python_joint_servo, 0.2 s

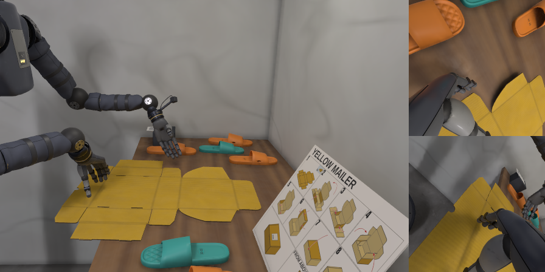R joints -6 36 -37 119 39 -55 -44, 323 -95 35, 20 -3 -98, 16 99 0, 96, tips 15 -12 123, 21 105 124, 4 106 125, -13 107 122, -28 104 102. L joints 28 22 -24 73 54 -62 96, 628 137 99, 21 -91 -35, -36 -41 84, 96, tips 15 12 123, 21 -105 125, 4 -107 125, -13 -107 122, -28 -104 102. Torso joints 819. Base. Camera 437 -1201 529, 22 94 -28, 98 -22 4
right.servo_j([-0.106, 0.627, -0.645, 2.077, 0.681, -0.953, -0.773])
right.gripper.move(0.096)
right.move_thumb(0.015, -0.012, 0.123)
right.move_index(0.021, 0.105, 0.124)
right.move_middle(0.004, 0.106, 0.125)
right.move_ring(-0.013, 0.107, 0.122)
right.move_little(-0.028, 0.104, 0.102)
left.servo_j([0.492, 0.380, -0.425, 1.268, 0.940, -1.084, 1.669])
left.gripper.move(0.096)
left.move_thumb(0.015, 0.012, 0.123)
left.move_index(0.021, -0.105, 0.125)
left.move_middle(0.004, -0.107, 0.125)
left.move_ring(-0.013, -0.107, 0.122)
left.move_little(-0.028, -0.104, 0.102)
torso.move(0.819)
base.move(0.000, 0.000, 0.000)

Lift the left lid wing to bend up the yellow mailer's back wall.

right.servo_j([-0.131, 0.619, -0.666, 2.032, 0.662, -0.897, -0.797])
right.move_index(0.021, 0.106, 0.125)
left.servo_j([0.511, 0.343, -0.373, 1.191, 0.984, -1.057, 1.712])
left.move_index(0.021, -0.106, 0.124)
left.move_middle(0.004, -0.106, 0.125)
left.move_ring(-0.012, -0.107, 0.122)
left.move_little(-0.027, -0.105, 0.102)
